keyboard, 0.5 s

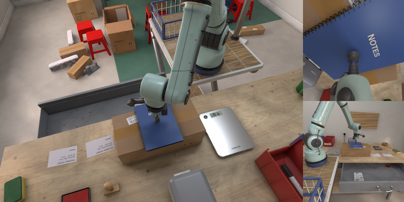R -22 629 362, -1 100 -2, -7 2 100, 0. Camera 926, -6 81 59, 100 7 0

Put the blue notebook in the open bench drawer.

> d1 f10 i1
